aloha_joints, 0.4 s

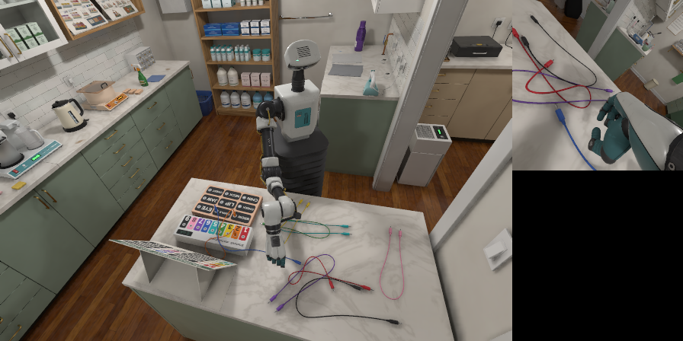R joints 43 9 72 4 -76 8, 649 -318 932, 1 4 -100, 98 -19 0, 6, tips 18 32 106, 18 62 108, 6 44 74, -10 40 66, -21 39 59. Torso joints 366. Base. Camera 1122 -451 1898, -73 12 -68, 24 97 -9
[0.749, 0.163, 1.252, 0.075, -1.332, 0.144, 0.06, 0.018, 0.032, 0.106, 0.018, 0.062, 0.108, 0.006, 0.044, 0.074, -0.010, 0.040, 0.066, -0.021, 0.039, 0.059, 0.366, 0.000, 0.000, 0.000]

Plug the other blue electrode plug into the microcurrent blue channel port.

[0.758, 0.026, 1.179, -0.262, -1.356, 0.498, 0.06, 0.017, 0.031, 0.107, 0.018, 0.062, 0.108, 0.006, 0.044, 0.074, -0.010, 0.040, 0.066, -0.021, 0.039, 0.059, 0.366, 0.000, 0.000, 0.000]
